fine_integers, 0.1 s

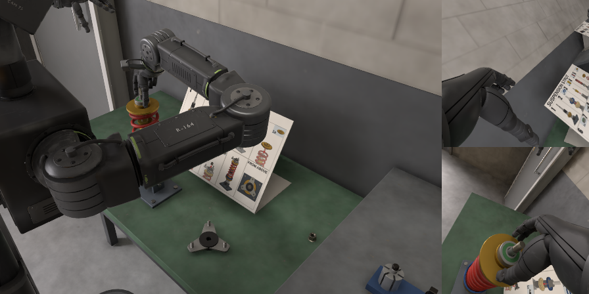R 360 140 338, -14 4 -99, 26 97 0, 60, tips 13 3 104, 20 75 105, 5 76 105, -8 33 54, -18 32 49. L 401 451 461, 41 -43 -81, -71 41 -57, 81, tips 13 10 103, 18 -89 104, 3 -90 105, -11 -90 102, -24 -88 86. Base. Camera -37 -694 835, 51 63 -59, 78 -63 0
36022,13952,33784,-3874,-29732,-345,6026,1290,264,10445,1962,7528,10524,532,7573,10510,-792,3332,5428,-1804,3231,4856,40080,45106,46115,-13580,24991,-8997,8060,1261,1033,10330,1770,-8905,10425,333,-8955,10524,-1053,-9011,10210,-2364,-8789,8573,0,0,0

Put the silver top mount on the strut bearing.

36449,13813,35521,-3873,-29737,-354,6053,1304,189,10433,1956,7533,10526,528,7593,10511,-794,3339,5423,-1781,3238,4966,40079,45097,46121,-13582,24991,-8999,8060,1261,1033,10330,1775,-8905,10425,333,-8955,10524,-1056,-9011,10210,-2366,-8789,8573,15,12,-2
